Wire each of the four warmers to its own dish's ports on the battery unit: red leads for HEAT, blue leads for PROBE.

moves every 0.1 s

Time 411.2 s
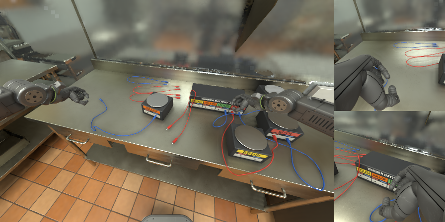C545 R582601355448585513522498598010t515523590i515555592m506536562r492534555l482533550e628557256 L413590356551584520533502406008t515475590i515446591m505464562r492466555l482467550e376549253 E500545

hold
hold
hold
R500499498
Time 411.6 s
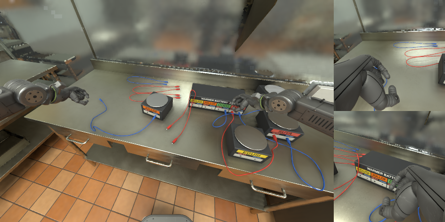C545 R582602354448584513521498598010t515523590i515555592m506536562r492534555l482533550e627557255 L413591356550584519533502406008t515475590i515446591m505464562r492466555l482467550e375549253 E500545

hold
hold
R498501499500499500500
R490511499500496500500
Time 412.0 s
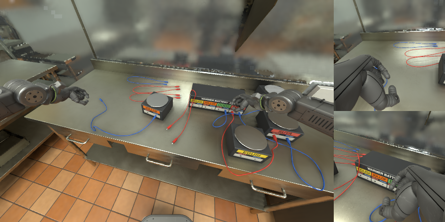C545 R582602354448585513521498598010t515523590i515555592m506536562r492534555l482533550e628557256 L413591356551584519533502406008t515475590i515446591m505464562r492466555l482467550e375549253 E500545

R478523499500491499500
R463536498500484499500
R450543497500479498500
R441544495499475498500
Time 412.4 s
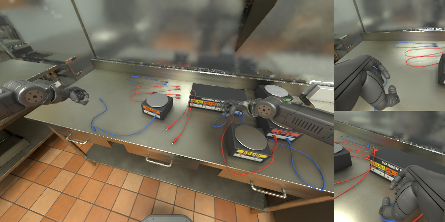C545 R570613354448585504504498600010t515523590i515555592m506536562r492534555l482533550e625559261 L413590356551584519533502406008t515475590i515446591m505464562r492466555l482467550e375549253 E500545

R435539492499472498500
R431527488500470497500e477515537
R428516484500468497500e476513535
R427507479501467497500e475509534
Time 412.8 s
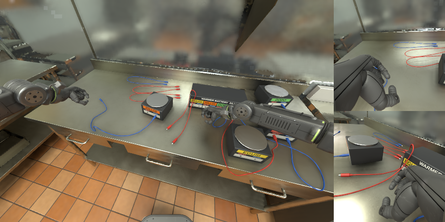C545 R549622350453587487471499596010t515523590i515555592m506536562r492534555l482533550e619564273 L413591356551584519533502406008t515475590i515446591m505464562r492466555l482467550e375549253 E500545

R428504476501466497500e472511534
R430506472501466498500e470511533
R433510470501467498500
R441516471501470498500
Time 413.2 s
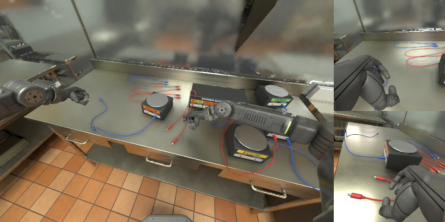C545 R527625342463589472439500579010t515523590i515555592m506536562r492534555l482533550e610568283 L413591356551584519533502406008t515475590i515446591m505464562r492466555l482467550e375549253 E500545

R451522473501474498500
R468527480500483499500
R483528488500490500500
R494521494
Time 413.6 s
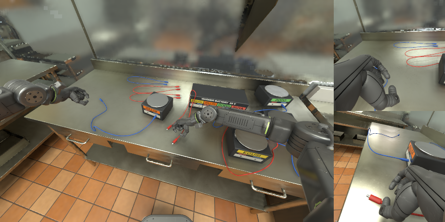C545 R517633336470589465425500566010t515523590i515555592m506536562r492534555l482533550e603574289 L413591356551584519533502406008t515475590i515446591m505464562r492466555l482467550e376549253 E500545

hold
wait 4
R501500499
hold
R502500499
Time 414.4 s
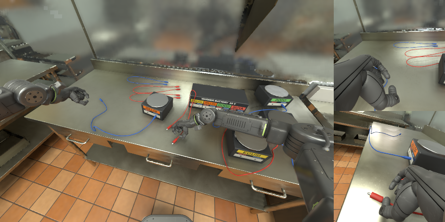C545 R516635336470589465424500565010t515523590i515555592m506536562r492534555l482533550e601576289 L413591356551584519533502406008t515475590i515446591m505464562r492466555l482467550e375549253 E500545

hold
hold
hold
R497505495
R494511492
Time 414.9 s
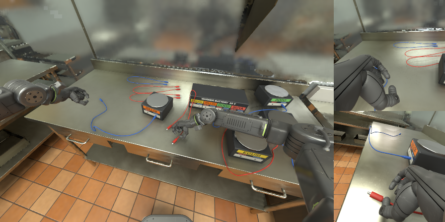C545 R516636336470589465424500565010t515523590i515555592m506536562r492534555l482533550e601576289 L413591356551584519533502406008t515475590i515446591m505464562r492466555l482467550e375549253 E500545

R493517490
R494519491
R496519494e494507502
R499516496
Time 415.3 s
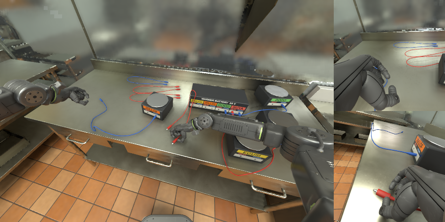C545 R514640333470589465424500565010t515523590i515555592m506536562r492534555l482533550e600579289 L413591356551584519533502406008t515475590i515446591m505464562r492466555l482467550e375549253 E500545

R500510498
hold
R501502499
hold
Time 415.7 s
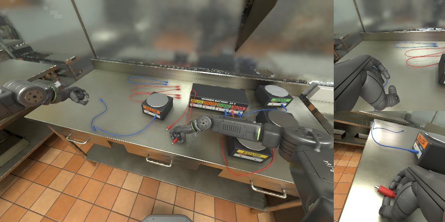C545 R514643333470589466424500565010t515523590i515555591m506536562r492534555l482533550e599579289 L413591356551584520533502406008t515475590i515446591m505464562r492466555l482467550e375549253 E500545

hold
Rt499500501
Rt500502501i500498501
Rt499504501i500496501
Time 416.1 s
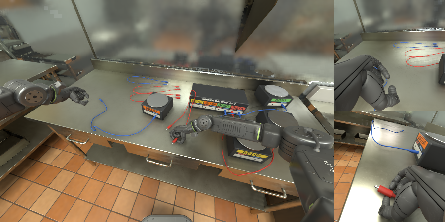C545 R514643333470589466424500565009t515524590i515555591m506536562r492534555l482533550e599579289 L413591356551584520533502406008t515475590i515446591m505464562r492466555l482467550e375549253 E500545

hold
Rt499504500i500495500
Ri500495500
hold
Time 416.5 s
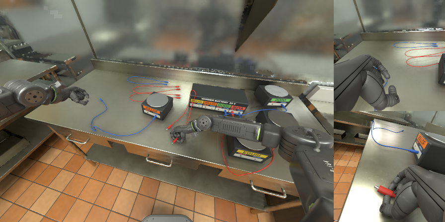C545 R514643333470589466424500565004t515527590i515550591m506536562r492534555l482533550e599579290 L413591356551584520533502406008t515475590i515446591m505464562r492466555l482467550e375549253 E500545

Rt499499499i500499499
Rt500503498i501496498m500500498r500500498l500500498
Rt500506497i501494496m500500497
R501501498r500500497
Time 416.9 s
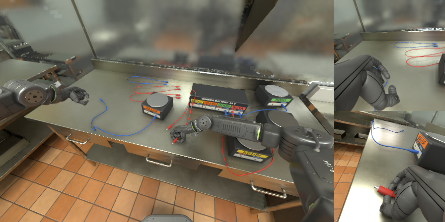C545 R514644333470589466424500565003t515527589i515549591m506536561r492534554l482533549e599579289 L413591356551584519533502406008t515475590i515446591m505464562r492466555l482467550e375549253 E500545

Rt500507497i501493497m500500497l501500498
Rt500507498i501493498m500500497r500500498
R501500499r500500498l501500498
R501497499m500500497r500500498l500500498
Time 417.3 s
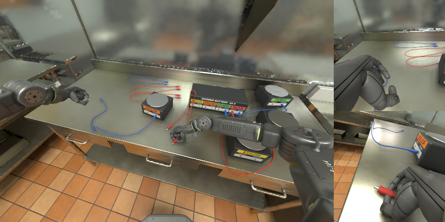C545 R514644333470589466424500565002t515528589i515548591m506536558r492534552l483533547e599579289 L413591356551584519533502406008t515475590i515446591m505464562r492466555l482467550e375549253 E500545

R501494498
R501487498m500500497r500500498l500500498
R501480499t501505498i501495497r500500498
R501473499t501502499i501497498m500501498r500501498l500501498
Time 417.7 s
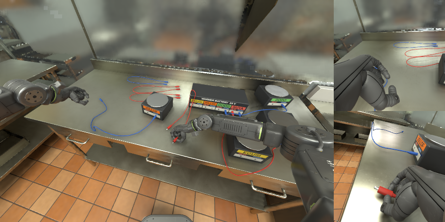C545 R514641333470589466424500565002t515528590i515548591m506536554r492533549l482533545e600577289 L413591356551584519533502406008t515475590i515446591m505464562r492466555l482467550e375549253 E500545

R500470499m500501500l500501499
R500476499
Ri500497499r500501500
R501494499
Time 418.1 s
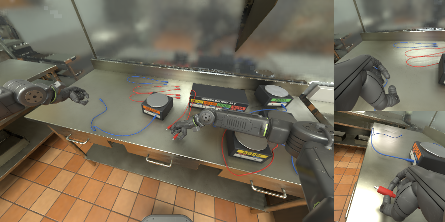C545 R514633333470589466424500565003t515527590i516548591m506537554r492535548l482534544e602574289 L413591356551584519533502406008t515475590i515446591m505464562r492466555l482467550e375549253 E500545

hold
Rl500500501
Rt500504499i501496498m500500501
R501496499
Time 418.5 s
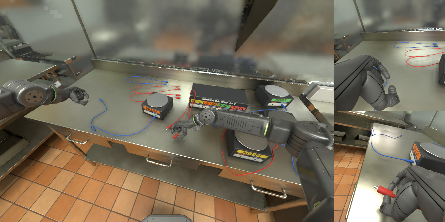C545 R514633333470589465424500565003t515527590i515549592m506537554r492535548l482534544e602574289 L413591356551584519533502406008t515475590i515446591m505464562r492466555l482467550e375549253 E500545

R501482499500501500500
R503464501500503500500
R509444507501509500500e513468497
R518433514501517499500e519460492
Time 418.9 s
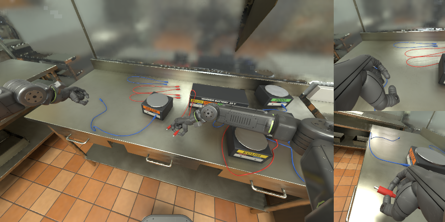C545 R515624334469589467426500568003t515527590i516549592m506537555r492535548l482534544e604569289 L413591356551584519533502406008t515475590i515446591m505464562r492466555l482467550e375549253 E500545

R528435522501526499500t501505499i501495498e522459487
R537445528500533499500t501506498i501494497m500500499l500501499e521464484
R544460531500538499500m500500498r499501499
R548473533501541499500t501507497i501493496
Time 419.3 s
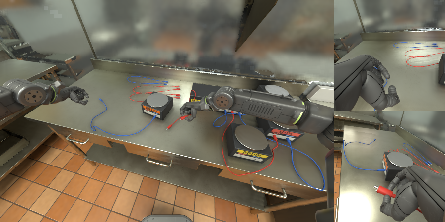C545 R525606342462590478451501587003t515528590i516548592m506537554r492535548l482535544e611557284 L413590356551584520533502406008t515475590i515446591m505464562r492466555l482467550e375549253 E500545

R552486532501543498500t501508497i501492496l500500499
R554493530501544498500t501508496
R556497528501544498500
R558499527501544498500
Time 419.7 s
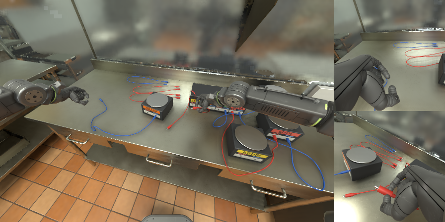C545 R541602353458591497496501600002t515528590i515548592m506537553r491536547l481535543e616554278 L413591356551584519533502406008t515475590i515446591m505464562r492466555l482467550e375549253 E500545

R560500525500544498500t501508497
R561501523500544497500e503500497
R563501520500544497500e501498499
R563501518500544497500
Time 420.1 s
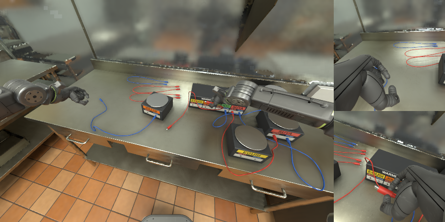C545 R557602360462591514537501593002t515528590i515548592m506537553r491536547l481535543e617555276 L413591356551584519533502406008t515475590i515446591m505464562r492466555l482467550e375549253 E500545

R565500515499544497500
R566501512499544497500
R567502509498543497500
R566503507498542498500e494496508 Le501498502
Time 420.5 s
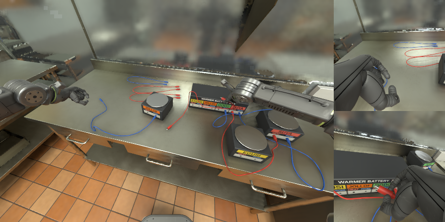C545 R581602366476592530579501561002t515528590i515548592m506537553r491536547l481535543e617555276 L413591356551584519533502406008t515475590i515446591m505464562r492466555l482467550e375549253 E500545

R558505504498537498500e492490510
R548506502498530498500e492486510 Le501500503
R532505500499520498500e494489507
hold
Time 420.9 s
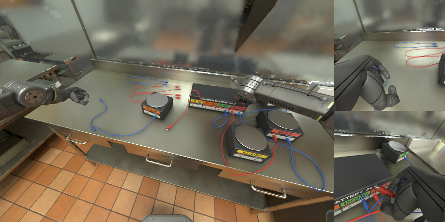C545 R597604368489593534595500530002t515528590i515548592m506537553r491536547l481535543e615552278 L413591356551584519533502406008t515475590i515446591m505464562r492466555l482467550e375549253 E500545

hold
Rt500505498i501494496r500500499
Rt500503499i501496497
Rm500500501r500500501l501500501
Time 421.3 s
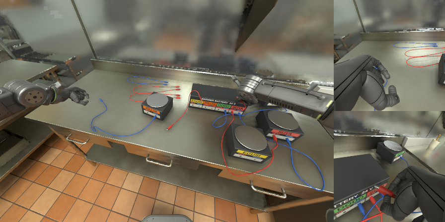C545 R599605368491593535596500527002t515528590i515548592m506537553r491536547l481535543e615551279 L413591356551584520533502406008t515475590i515446591m505464562r492466555l482467550e375549253 E500545

Ri501496498
hold
hold
R499499499
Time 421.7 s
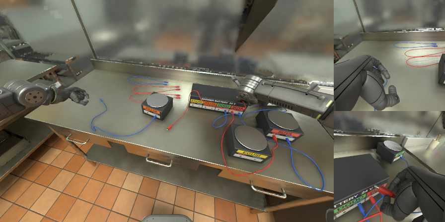C545 R599605368491593535596499527003t515527590i516549592m506537554r491536548l482535544e615551279 L413591356551584519533502406008t515475590i515446591m505464562r492466555l482467550e375549253 E500545

hold
hold
hold
hold
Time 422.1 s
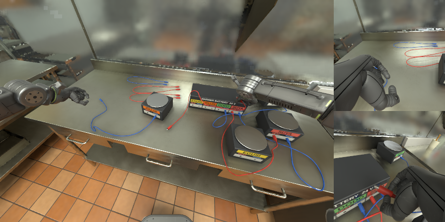C545 R599605368491593535596499527003t515527590i516549592m506537554r491536548l482535544e615551279 L413591356551584519533502406008t515475590i515446591m505464562r492466555l482467550e375549253 E500545

B501502499
B504509496
B508519490
B512530485
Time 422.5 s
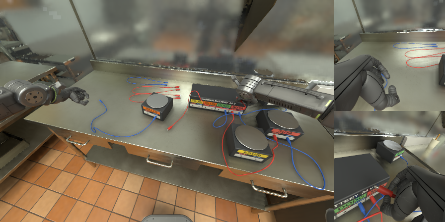C545 R598605368491593535596500527003t515527590i516549592m506537554r491536548l482535544e613551280 L412590356550584520533502406008t515475590i515446591m505464562r492466555l482467550e373549254 E500545

B517540480
B521548476
B524554473
B525559471
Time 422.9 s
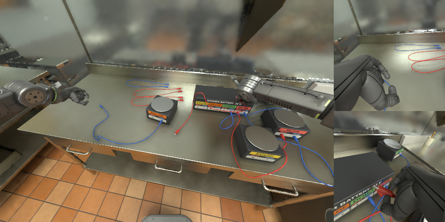C545 R599605368491593535596499527003t515527590i516549592m506537554r491536548l482535544e615551280 L413591356551584519533502406008t515475590i515446591m505464562r492466555l482467550e375549253 E500545

B526561469
R500499498 B527561469
B526560470
B524556472
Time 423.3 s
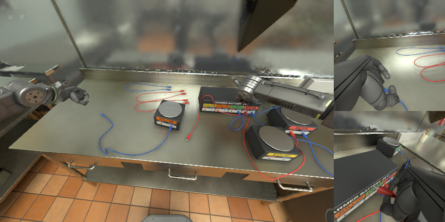C545 R599604368491593535596499527003t515527590i516549592m506537554r491536548l482535544e613551279 L413591356551584520533502406008t515475590i515446591m505464562r492466555l482467550e373549256 E500545

B522550475
R503500498500500501500 B519543479
R504500498 B514534483
B510524488
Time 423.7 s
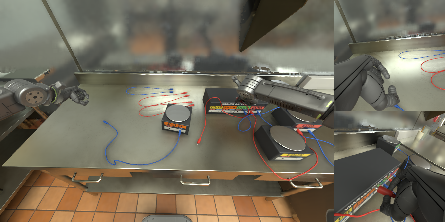C545 R600604367491593534596500527003t515527590i516549592m506537554r491536548l482535544e615551278 L413591355551584519533502406008t515475590i515446591m505464562r492466555l482467550e375549253 E500545

B505513494
hold
hold
hold
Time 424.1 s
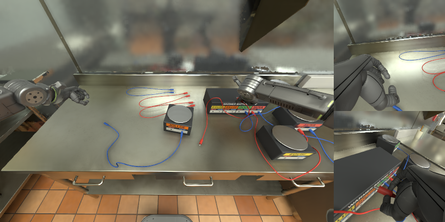C545 R600604367490593534596500527003t515527590i516549592m506537554r491536548l482535544e616551278 L413591355551584520533502406008t515475590i515446591m505464562r492466555l482467550e375549253 E500545

hold
hold
hold
hold
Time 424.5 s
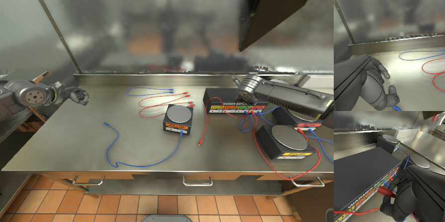C545 R599605368490593534596500527003t515527590i516549592m506537554r491536548l482535544e615551279 L413591356551584519533502406008t515475590i515446591m505464562r492466555l482467550e375549253 E500545

hold
hold
hold
hold
hold
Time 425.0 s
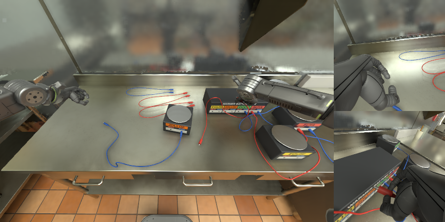C545 R599605368490593534596500527003t515527590i516549592m506537554r491536548l482535544e615551279 L413591356551584520533502406008t515475590i515446591m505464562r492466555l482467550e375549253 E500545

R512503499500507500500e497496503
R525507498500514500500e495491505
R539516497499522500500e491488509
R546526497499525500500e488495514
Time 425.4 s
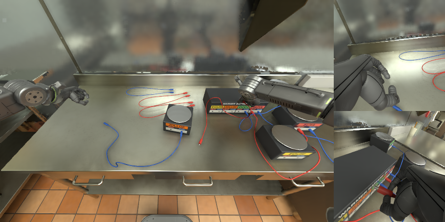C545 R605607367494594535599501515003t515527590i516549592m506537554r491536548l482535544e614549280 L413591356551584520533502406008t515475590i515446591m505464562r492466555l482467550e375549253 E500545

R540543497499521499500t501504499e487507515
R528556498500514499500t502505498i501494497e487520516
R515563498500508499500t502506498m500500499r500500499l500500499e486529515
R506561498t501507497i501493496e487531512
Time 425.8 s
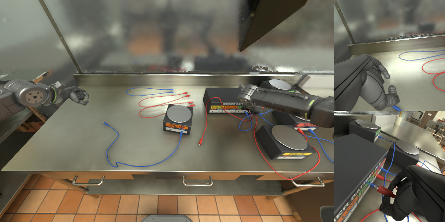C545 R616622367501594535600500496003t516527590i516548591m506537554r491536548l482535544e610553284 L413591356551584520533502406008t515475590i515446591m505464562r492466555l482467550e375549253 E500545

R502551497t500508497i501492496
R500540497
R500525498
hold
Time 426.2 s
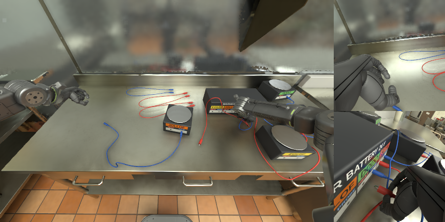C545 R616636367502594534600500495002t516528590i515548591m506537553r491536547l482535543e607561287 L413591356551584520533502406008t515475590i515446591m505464562r492466555l482467550e375549253 E500545

R500504499t501506498i501495497
Rt501503499i501497499
Ri501497498m500500501l500500501
Rr500500501
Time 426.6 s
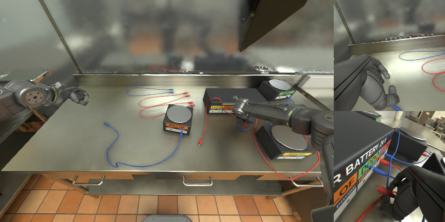C545 R616638367502594535600500495003t516527591i516548592m506537553r491536547l482535543e607562287 L413591356551584519533502406008t515475590i515446591m505464562r492466555l482467550e375549253 E500545

Ri500496498 Le501505503
R501500503501498500500
R501500507501497500500
R502499511502496500500
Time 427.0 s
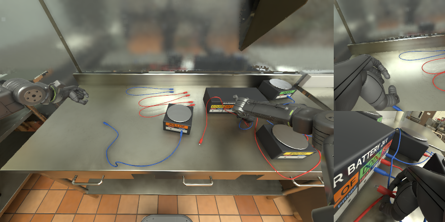C545 R616637367502594535600500496003t516527591i515548592m506537554r491536548l481535544e607561287 L413590356551584519533502406008t515475590i515446591m505464562r492466555l482467550e375549253 E500545

R501500512502495500500t499504498m500500501
R501500509
hold
hold
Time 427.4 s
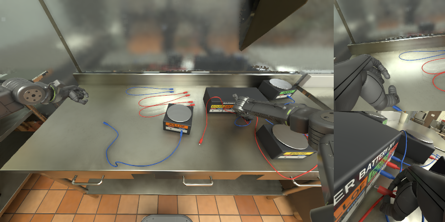C545 R616637371500593536600500501003t515527591i515548592m506537555r491536548l481535544e606562288 L413589356551584519533502406008t515475590i515446591m505464562r492466555l482467550e375549253 E500545

hold
hold
R501499501501502500500t500505498i501495498
R501499502501503500500t500506498i501494498m500500499
R500499503501503500500i501494497r500500499
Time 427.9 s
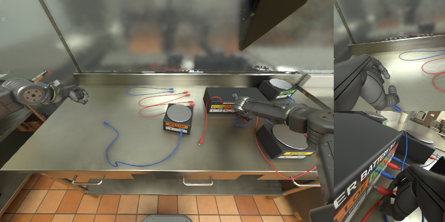C545 R616637372500593537600500499003t515527591i515548592m506537555r491536548l481535544e605562289 L413589356551584519533502406008t515475590i515446591m505464562r492466555l482467550e375549253 E500545

R500499503m500500498l500500499
R500499504i501494497
R500499504
hold
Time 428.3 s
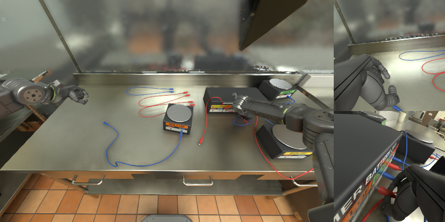C545 R616636373501593537600500498003t514527591i515548592m506537553r491536548l481535543e604563290 L413589356551584519533502406008t515475590i515446591m505464562r492466555l482467550e375549253 E500545

Rt501507497i501493497
R500500501t501508496i501492496
Rt502509496i502491496
Rt502510495i502490494r500501499
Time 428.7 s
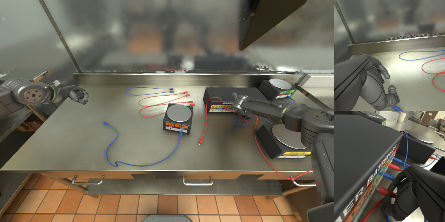C545 R617636374501593538600500498002t514528590i515548592m506537553r491536548l481535543e604563290 L413589356551584520533502406008t515475590i515446591m505464562r492466555l482467550e375549253 E500545

Rt502511495i502489494
Rt502514492i503486491
R500499501500502500500t503521488i504481486l501500500
R499499502500504500500t504521487i503480485
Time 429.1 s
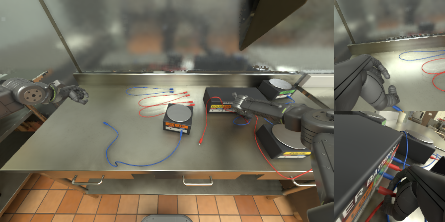C545 R617636374501593538600500498001t514529590i516548592m506537553r491537547l481535543e603563291 L413589356551584520533502406008t515475590i515446591m505464562r492466555l482467550e375549253 E500545

R498499503t504521487
R498499504
R498499505i505480485
R498500505
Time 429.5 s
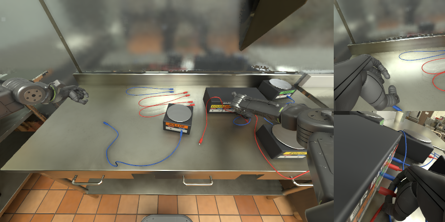C545 R616636375503593537600500494000t513530589i515548591m506537553r491537547l482535543e602564292 L413589356551584520533502406008t515475590i515446591m505464562r492466555l482467550e375549253 E500545

R499500505
hold
hold
R498499503
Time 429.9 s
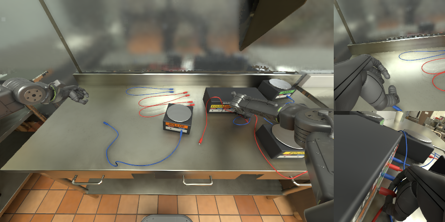C545 R617636376503593537600500494000t512530589i515548591m506537553r491537547l482535543e601564293 L413589356551584520533502406008t515475590i515446591m505464562r492466555l482467550e375549254 E500545

hold
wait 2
R499499501t505519488i504480486
R500499499t504513493i503487492m500500503r500498502l501499502
Rt503502499i501498498m500500505r500498506l500499503
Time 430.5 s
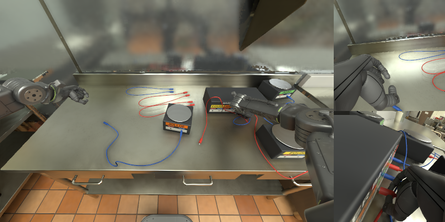C545 R617636375503593538600500494000t512530589i515548591m506537553r491536547l482535543e601564292 L413589356551584520533502406008t515475590i515446591m505464562r492466555l482467550e375549254 E500545

R500499499t502497501i499504500m500498507r500498505l501498506
R500499495t502497501m499499507l500499505
R500499490t502497501i499503500r500500502l500500503
R499499486t502498501m500500502r500500502l500500502
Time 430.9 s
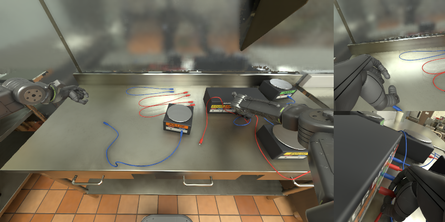C545 R617636374503593537600499494005t514527590i515552592m505536561r492534552l482533549e603563290 L413590356551584519533502406008t515475590i515446591m505464562r492466555l482467550e375549252 E500545

R498498486t501500500i500501500m500501501
Rt500501500i500499500r500500502
hold
hold
